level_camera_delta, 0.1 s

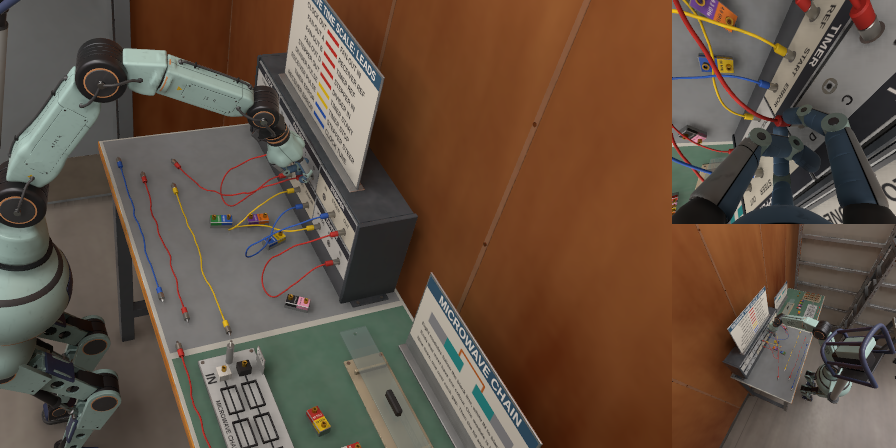R 104 1220 1455, 43 88 18, 82 -47 33, 18, tips 0 29 102, 11 1 142, -11 1 142. Base. Camera 1418, 11 68 72, 99 -16 0

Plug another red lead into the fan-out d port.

R506499503499500501496t500500500i481498489m519498490 B500500500
